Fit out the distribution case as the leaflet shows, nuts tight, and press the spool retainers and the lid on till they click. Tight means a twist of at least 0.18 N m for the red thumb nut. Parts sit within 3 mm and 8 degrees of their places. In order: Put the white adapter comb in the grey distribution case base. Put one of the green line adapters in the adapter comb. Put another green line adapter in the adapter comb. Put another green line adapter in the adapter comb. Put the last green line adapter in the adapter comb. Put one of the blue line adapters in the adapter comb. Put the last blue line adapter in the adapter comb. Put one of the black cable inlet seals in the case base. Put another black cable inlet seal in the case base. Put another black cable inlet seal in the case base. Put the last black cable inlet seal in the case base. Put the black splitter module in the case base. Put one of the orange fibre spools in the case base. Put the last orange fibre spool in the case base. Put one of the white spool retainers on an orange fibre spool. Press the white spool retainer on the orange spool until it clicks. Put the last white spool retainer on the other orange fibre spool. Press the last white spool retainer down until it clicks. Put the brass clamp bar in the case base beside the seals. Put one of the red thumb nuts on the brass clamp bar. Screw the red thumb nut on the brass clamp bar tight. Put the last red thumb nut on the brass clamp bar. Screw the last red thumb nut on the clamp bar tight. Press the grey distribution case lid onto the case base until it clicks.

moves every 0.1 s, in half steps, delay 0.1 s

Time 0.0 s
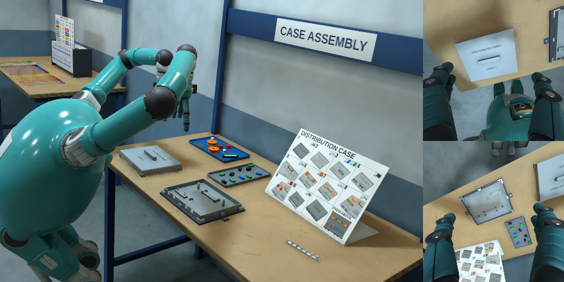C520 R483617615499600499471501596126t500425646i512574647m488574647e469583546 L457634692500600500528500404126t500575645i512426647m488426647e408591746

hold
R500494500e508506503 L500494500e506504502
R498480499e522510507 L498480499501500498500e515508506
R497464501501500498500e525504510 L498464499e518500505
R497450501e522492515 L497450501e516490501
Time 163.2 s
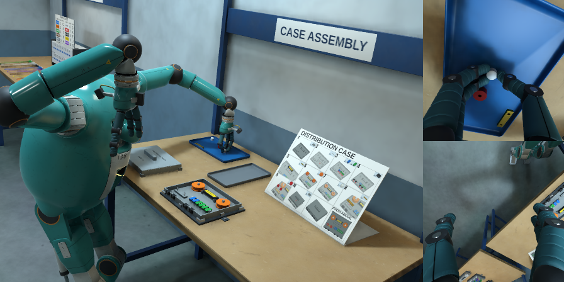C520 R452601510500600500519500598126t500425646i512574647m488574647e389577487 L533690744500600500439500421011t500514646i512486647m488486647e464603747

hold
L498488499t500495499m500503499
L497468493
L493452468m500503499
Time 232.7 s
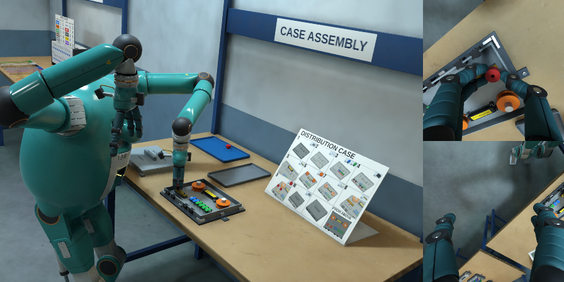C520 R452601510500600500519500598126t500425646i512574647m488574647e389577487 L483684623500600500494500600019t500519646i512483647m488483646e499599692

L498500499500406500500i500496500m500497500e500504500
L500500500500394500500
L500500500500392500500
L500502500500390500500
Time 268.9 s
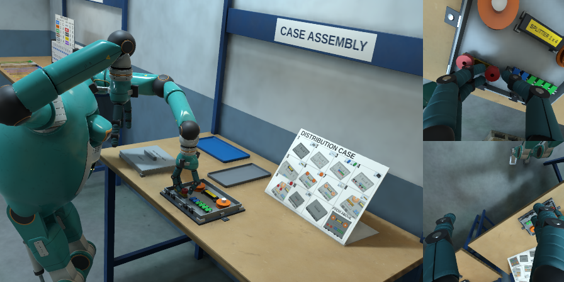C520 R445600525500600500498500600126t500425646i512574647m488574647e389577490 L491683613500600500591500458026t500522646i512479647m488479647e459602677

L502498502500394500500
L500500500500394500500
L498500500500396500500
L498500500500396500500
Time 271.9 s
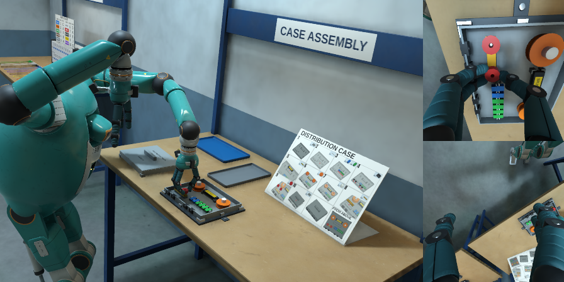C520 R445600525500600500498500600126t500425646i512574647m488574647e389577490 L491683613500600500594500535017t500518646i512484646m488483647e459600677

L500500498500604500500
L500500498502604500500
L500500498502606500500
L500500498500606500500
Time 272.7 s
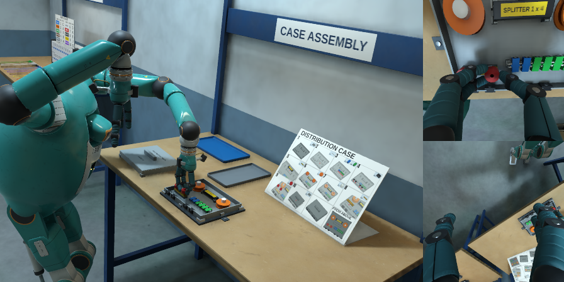C520 R445600525500600500498500600126t500425646i512574647m488574647e389577490 L490683612500600500535500406017t500517646i512483647m488483647e459604678

L498500500500606500500
L498500500500604500500
L500502500500604500500
L500502500500606500500
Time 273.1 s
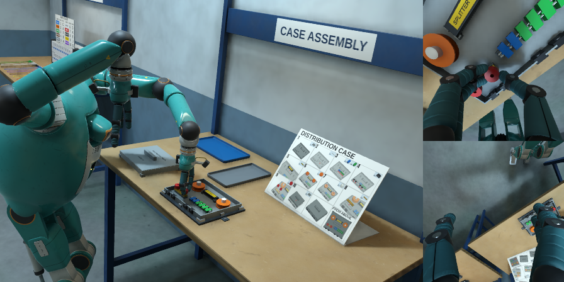C520 R445600525500600500498500600126t500425646i512574647m488574647e389577490 L490684612499600500459500409017t500517646i512483646m488483647e459606678

L500500500500606500500
L500500500500604500500
L500500500500604500500
L500500500500606500500
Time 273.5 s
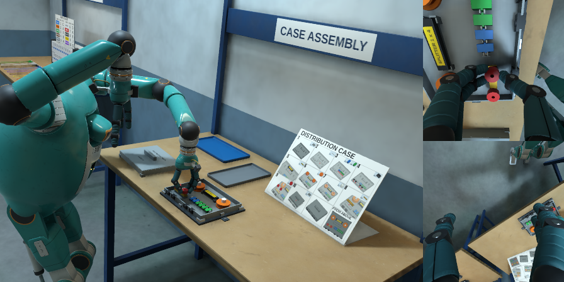C520 R445600525500600500498500600126t500425646i512574647m488574647e389577490 L490683613499600500407500464017t500517646i512483646m488483647e459607679

L502502500500606500500
L502502500500604500500
L502500500500606500500
L502500500500606500500
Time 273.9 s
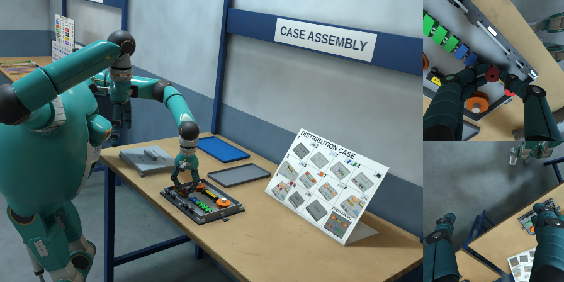C520 R445600525500600500498500600126t500425646i512574647m488574647e389577490 L490684613500600500405500532017t500517646i512484646m488483647e459608679

L502500500500598500500
L502500498500562500500
hold
L502500498500504500500
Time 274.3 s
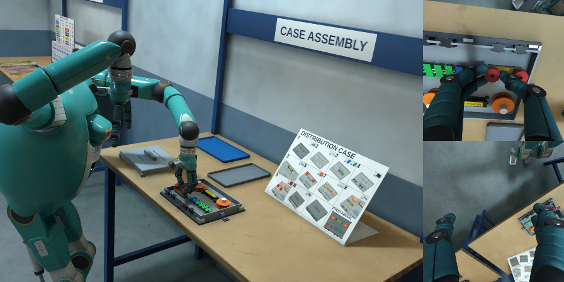C520 R445600525500600500498500600126t500425646i512574647m488574647e389577490 L490684613500600501438500578017t500517646i512484646m488483647e459608679

hold
hold
L500502498500496500500t500493498i500504499m500505499
L500502498500492500500t500498499i500501499m500502499e502492498
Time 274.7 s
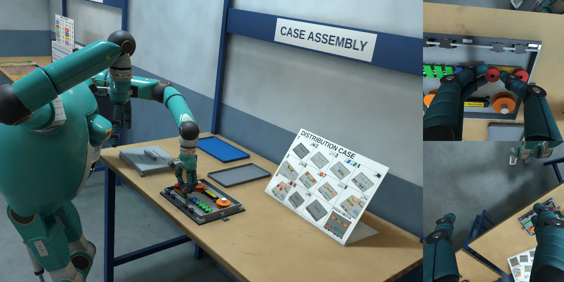C520 R445600525500600500498500600126t500425646i512574647m488574647e389577490 L490684613500600501438499578017t500517646i512484646m488483647e459608679

L500500498500480500500t500501500i500499500m500499500
L500500498500464500500t500502500i500498500m500498500
L500500498500434500500t500503500i500496500m500496500
L500502498498406500500t500503500i500495500m500496500
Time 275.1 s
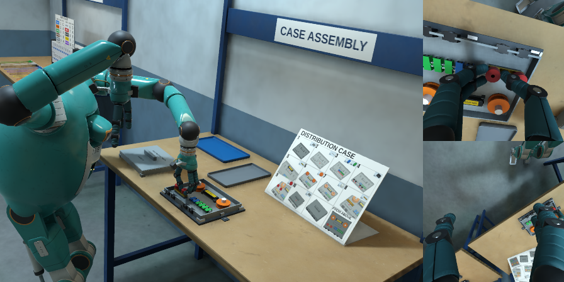C520 R445600525500600500498500600126t500425646i512574647m488574647e389577490 L490684613500600501418499557021t500520646i512482646m488481647e460607679

L500500500498394498500i500498500m500497500
L500500500500392500500m500499500
L500500498500392500500t500501499
L500500498500392500500t500500499i500500501
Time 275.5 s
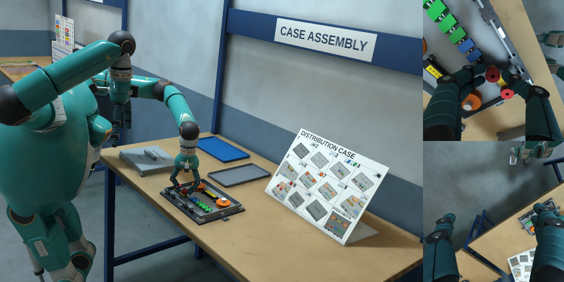C520 R445600525500600500498500600126t500425646i512574647m488574647e389577490 L490684613500600500402500481026t500522646i512480646m488479647e460607679

L500500500500392500500i500499500
L502500500500390500500
L502500498500392500500
L500500498500394500500
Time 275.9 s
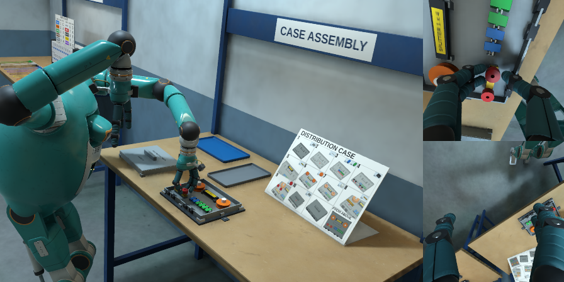C520 R445600525500600500498500600126t500425646i512574647m488574647e389577490 L490684612499600500446500416026t500522646i512479646m488479647e460606678

L500500500500392500500e500488498
L502500500500392498500
L502500500500390498500
L500500500500392500500
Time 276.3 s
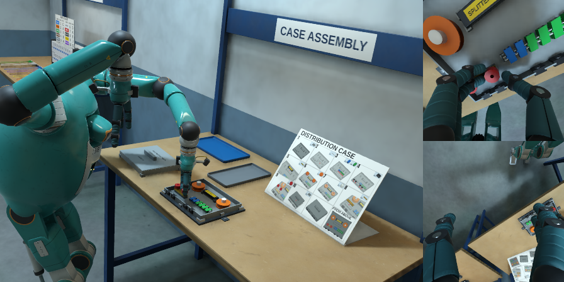C520 R445600525500600500498500600126t500425646i512574647m488574647e389577490 L490684612500600500514500401026t500522646i512479646m488479647e460604678

L500500502498392500500
L502500502498392500500
L502500502500392500500
L500500500500392500500
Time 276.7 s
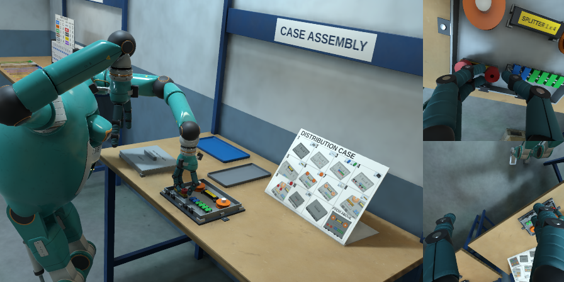C520 R445600525500600500498500600126t500425646i512574647m488574647e389577490 L491684613500600499582500442026t500522646i512479646m488479647e460603678

L498500500500392500500
L500500502500392500500e498486494
L500500502500392500500
L500498500500390500500
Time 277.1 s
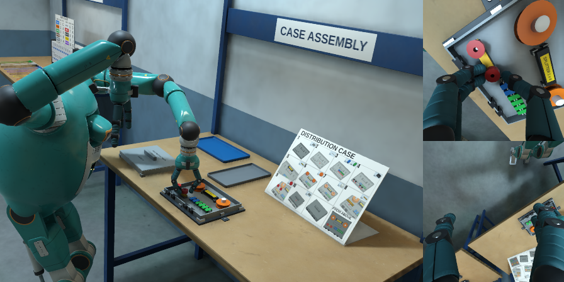C520 R445600525500600500498500600126t500425646i512574647m488574647e389577490 L491683613501600500596499528026t500522646i512479646m488479647e459600677

L498502500500390500500
L500500502500392500500
L498500502498392500500
L500498500498400500500
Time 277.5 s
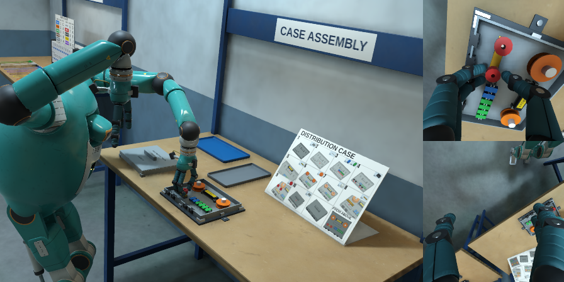C520 R445601525500600500498500600126t500425646i512574647m488574647e389577490 L490684613500600500554500584026t500522646i512479646m488479647e459599676

L500500500500438500500
L500500500500476500500
L500500500500496500500
hold
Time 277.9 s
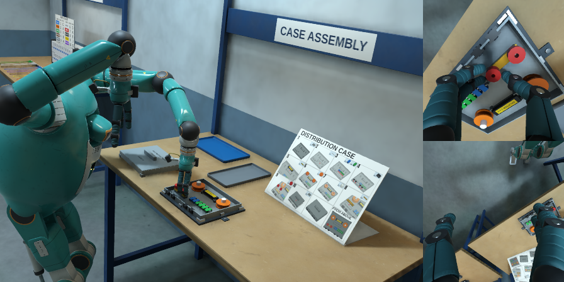C520 R445600525500600500498500600126t500425646i512574647m488574647e389577490 L490684613500600500518500598026t500522646i512479646m488479647e459598676

Lt500496500i500503501m500505500
Lt500495500i500504501m500506500
Lt500495500
Lt500500499i500506500m500506500
Lt500501500i500506500m500501500
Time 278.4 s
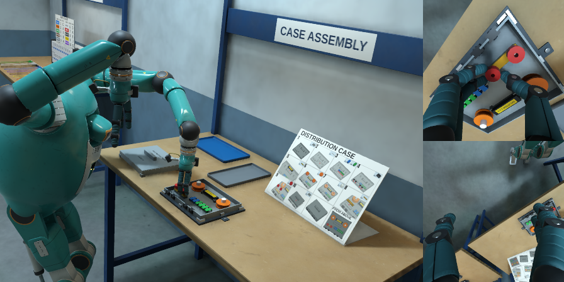C520 R445600525500600500498500600126t500425646i512574647m488574647e389577490 L490684613500600500518500598020t500521646i512484647m488484647e459598676

Lt500497499i500502499m500502499
Lt500491498i500503498m500504498
Lt500486496i500506497m500508497
L500500500500502500500t500488496
L500500500500516500500t500490496i500507497
L500500498500534500500i500508497
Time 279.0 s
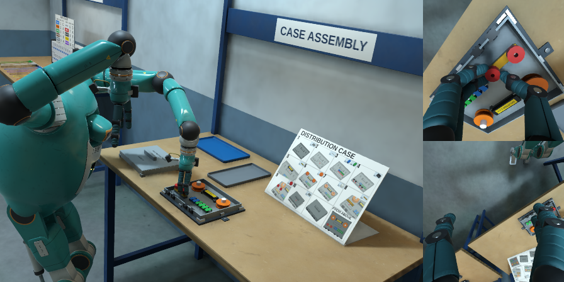C520 R445600525500600500498500600126t500425646i512574647m488574647e389577490 L490684613500600500520500598017t500518646i512484647m488485647e459598676

L500500498500564500500t500490496
L500500498500588500500m500508497
L500500500500600500500t500489496
L500500500502602500500
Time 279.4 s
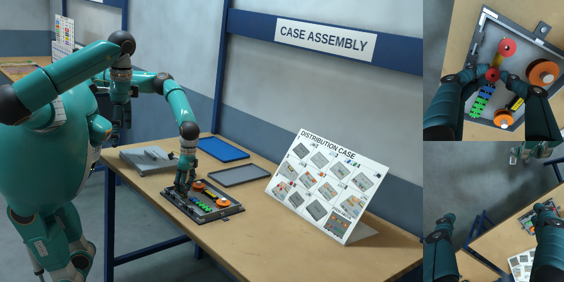C520 R445600525500600500498500600126t500425646i512574647m488574647e389577490 L490684613500600500559500581017t500518645i512484647m488485647e459599676

L500500500502604500500t500488496i500509497m500509497
L502500498500604500500
L502500500500602500500t500487495i500510497m500510497
L502500500500602500500t500487495m500510496
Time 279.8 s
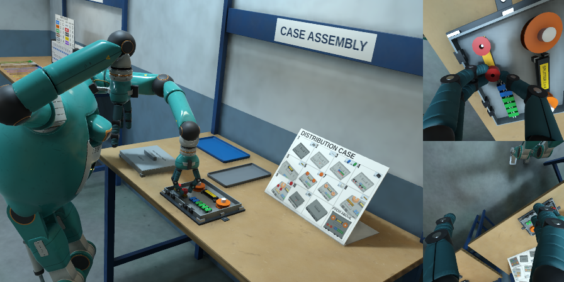C520 R445600525500600500498500600126t500425646i512574647m488574647e389577490 L491684613500600500600500508017t500518645i512484647m488485647e459602677

L500500498500604500500i500511496
L500500498500604500500
L500500500500602500500
L500500500500602500500
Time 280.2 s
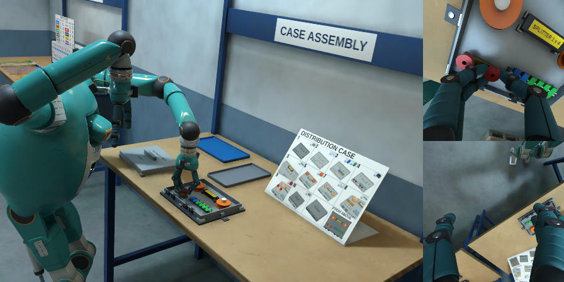C520 R445600525500600500498500600126t500425646i512574647m488574647e389577490 L490684612500600500577500436017t500518645i512484647m488485647e459604678

L500500498500602500500
L500500498500598500500
L500500500500578500500
L500500500500556498500
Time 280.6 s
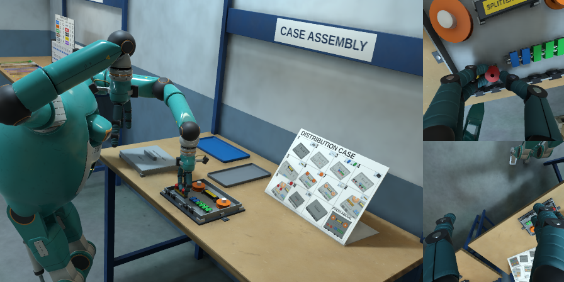C520 R445600525500600500498500600126t500425646i512574647m488574647e389577490 L490684612499600500522500402017t500517645i512484647m488485647e459605678

L502500498500542498500
L502500498500540500500
L502500498500540500500
L502500498500540500500
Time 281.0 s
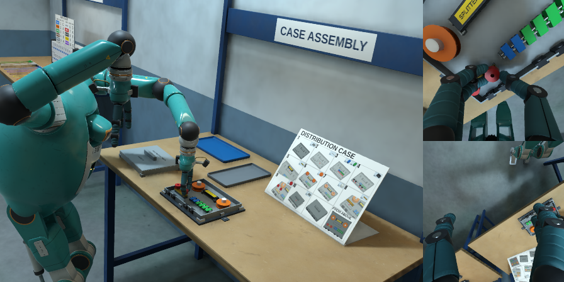C520 R445600525500600500498500600126t500425646i512574647m488574647e389577490 L490684613500600500481500402017t500517645i512484647m488484647e459606678

L500500498500540500500
L500500498500540500500
L502500498498542500500
L502500498498542500500
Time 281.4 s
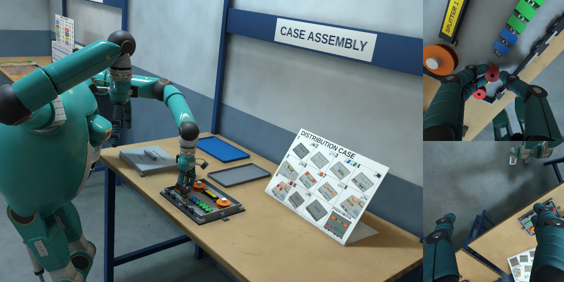C520 R445600525500600500498500600126t500425646i512574647m488574647e389577490 L490684613500600500456500410017t500518645i512484647m488484647e459606678

L500500498500540500500
L500500498500540500500
L502500498500540500500
L502500498500540500500
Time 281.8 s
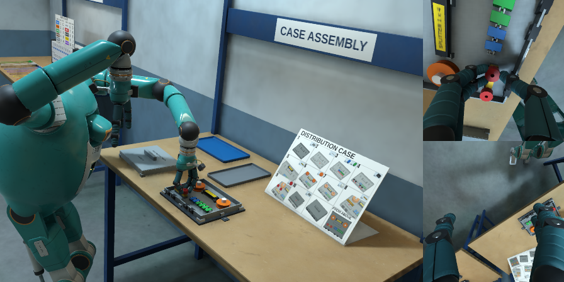C520 R445600525500600500498500600126t500425646i512574647m488574647e389577490 L490684613500600500428500430017t500518645i512484647m488485646e459607679

L500500496500542500500
L500500496500542500500e502494498
L500500496500540500500
L500500496500540500500
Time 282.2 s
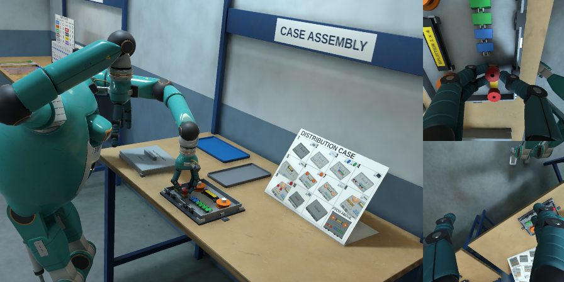C520 R445601525500600500498500600126t500425646i512574647m488574647e390577490 L490684613500600501410500455016t500518645i512483647m488485646e460606679

L500500496498542500500
L500500496498542502500
L500500496500542500500
L500500496500540500500
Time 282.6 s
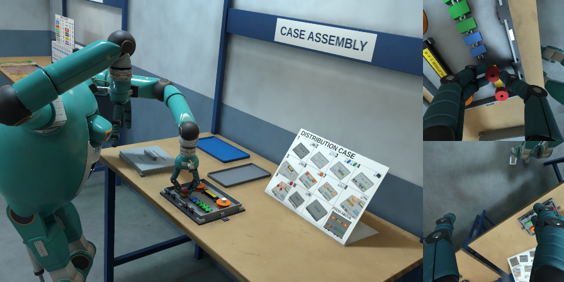C520 R445600525500600500498500600126t500425646i512574647m488574647e389577490 L490684613500600500401500484016t500517645i512483647m488487646e460607679

L500498496500530500500i500512496m500507498
L500498496500520500500
L498498494500516500500
L498500494498514500500
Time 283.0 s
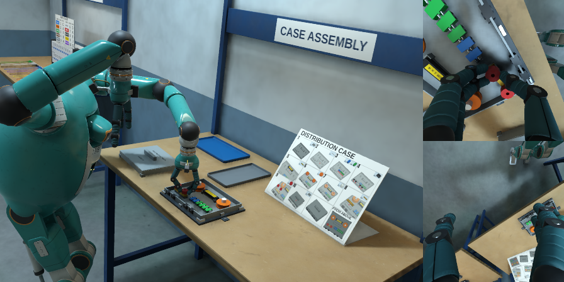C520 R445600525500600500498500600126t500425646i512574647m488574647e389577490 L490684613500600501400500504015t500517645i512484647m488488646e460607679

L500500494498514500500
L500498496500514500500
L500498496500514500500
L500500496500514500500
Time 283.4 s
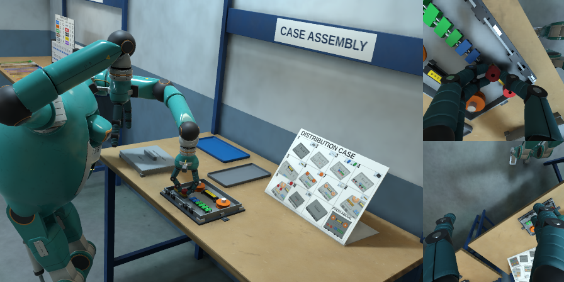C520 R445600525500600500498500600126t500425646i512574647m488574647e389577490 L490684613500600501401500514015t500517645i512484647m488488646e460607679

L500500496500514500500
L500498496500514500500
L500498496498514500500
L500500496498516500500m500504498
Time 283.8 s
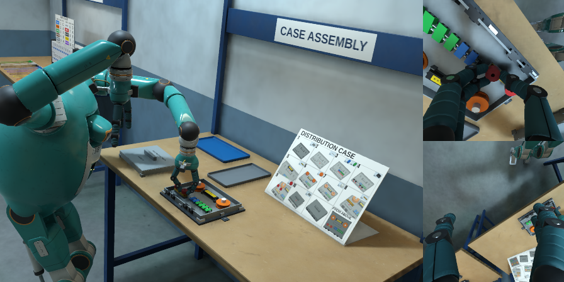C520 R445600525500600500498500600126t500425646i512574647m488574647e389577490 L490684613500600501403500523015t500517645i512484647m488488646e460607679

L500500496500516500500
L500498496500514500500
L500498496500514500500
L500500500500498500500
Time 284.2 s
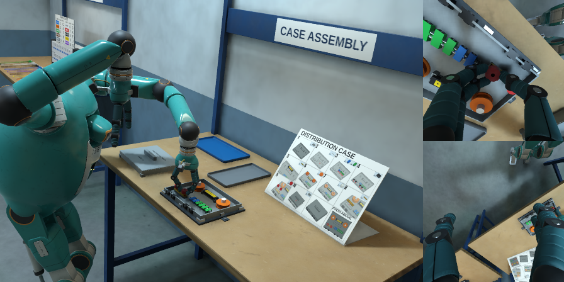C520 R445600525500600500498500600126t500425646i512574647m488574647e389577490 L490684613500600500406500533014t500517645i512484647m488489646e460607680

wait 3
L500500498500502500500
Lt500489496i500511496m500503499
Lt500495499i500504499m500501500
L500498500t500501500i500499500m500499500
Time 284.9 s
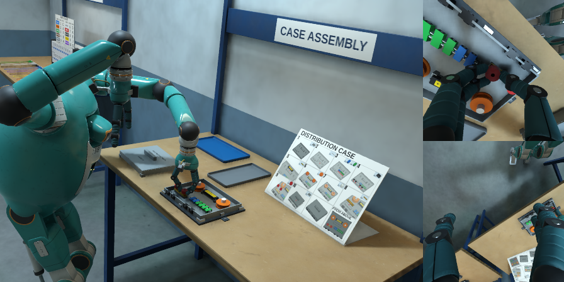C520 R445600525500600500498500600126t500425646i512574647m488574647e389577490 L490684613500600500405500532015t500517645i512483647m488488646e460607680

Lt500502500i500498500m500498500
L500498498t500503500i500497500m500497500
L500496498t500504500i500496500m500496500
L500492500t500504500m500492500
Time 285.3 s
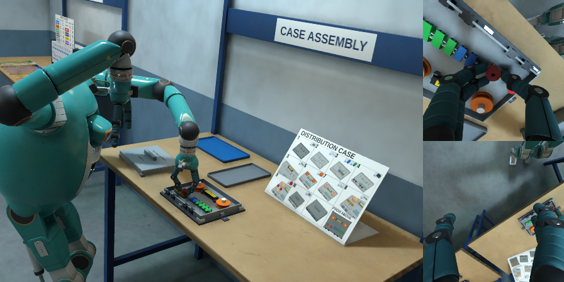C520 R445600525500600500498500600126t500425646i512574647m488574647e390577490 L490684613500600500405500532020t500521646i512481647m488486646e460607680

L498476504t500502500m500491500
L495458510500496500500m500494500
L479446540500486500500
L458446575500474500500
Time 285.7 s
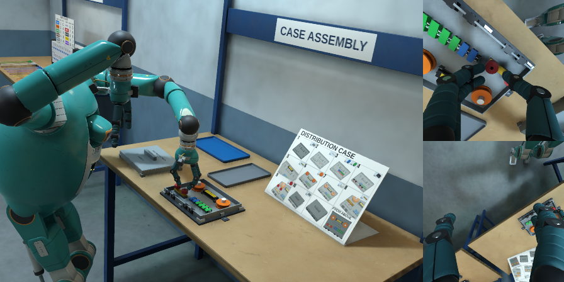C520 R445601525500600500498500600126t500425646i512574647m488574647e389577490 L488676617500600500404500528029t500523646i512478647m488478646e460602685

L444454603500466500500
L437466615500464502500
L435480617500462502500
L433486619500460502500
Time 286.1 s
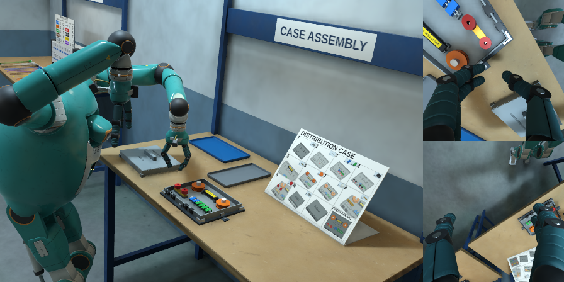C520 R445600525500600500498500600126t500425646i512574647m488574647e389577490 L477668637501600500400501506029t500523646i512478647m488477646e456595704

L433492621500460502500e439476615
L433494621500460502500e426476612
L433498619500460502500e416482607
L433504619500460502500e403488602
